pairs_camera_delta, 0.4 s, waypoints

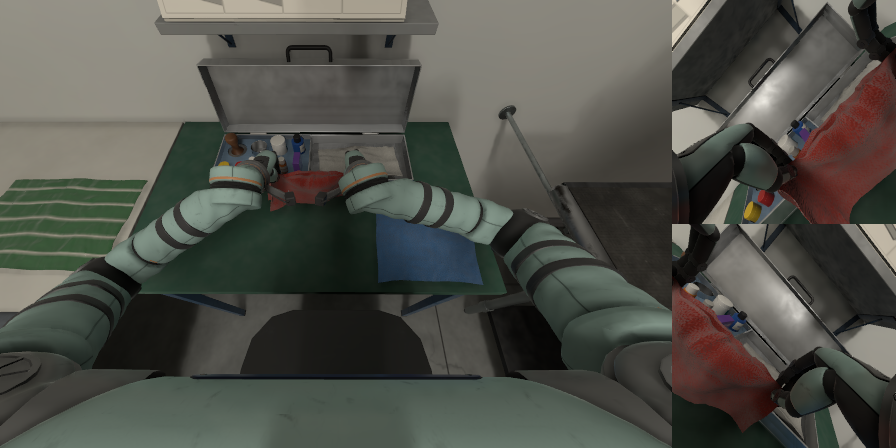R 36 -117 548, 0 19 98, 0 -98 19, 0, tips 14 37 102, 18 50 104, 4 50 105. L -146 -118 549, 0 18 98, 0 98 -18, 0, tips 14 -37 103, 14 -49 105, 3 -44 103. Base. Head 0 54. Camera 542, 0 -47 -88

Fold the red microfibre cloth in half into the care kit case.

R: position x=+0 y=+26 z=+6 grip=-1 thumb thumb_x=+2 thumb_y=+18 thumb_z=-9 index index_x=-1 index_y=-14 index_z=-6 middle middle_x=+0 middle_y=-8 middle_z=-4 | L: position x=+0 y=+26 z=+6 rotation rx=+0.0 ry=+0.1 rz=+0.0 thumb thumb_x=+2 thumb_y=-20 thumb_z=-10 index index_x=+2 index_y=+19 index_z=-8 middle middle_x=+1 middle_y=+3 middle_z=-2 | base forward=+0 left=+0 turn_left=+0.0
